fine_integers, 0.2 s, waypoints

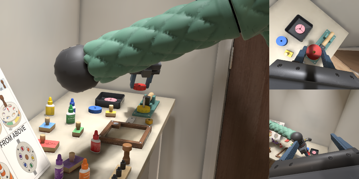R 656 -156 408, 65 76 -7, 72 -59 37, 110. L 770 16 111, 41 -22 -89, -48 -88 0, 49. Base. Camera -376 1158 580, 69 -67 -29, -68 -73 7
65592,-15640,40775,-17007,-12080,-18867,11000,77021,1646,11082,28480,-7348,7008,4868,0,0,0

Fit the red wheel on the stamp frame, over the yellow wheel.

65614,-15650,40749,-17008,-12084,-18873,11000,74728,994,9656,28282,-7825,6948,3753,-3,3,0
